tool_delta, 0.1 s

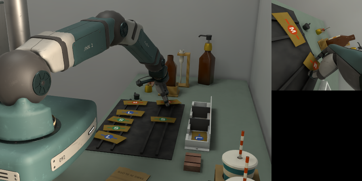R 132 501 1312, 35 94 -1, 3 0 100, 29, tips 15 16 124, 14 77 125, 6 43 69. Base. Camera 526, 0 33 95, 100 0 0

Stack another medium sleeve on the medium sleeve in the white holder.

R484489473503495493485t500504500i500496500m500500500
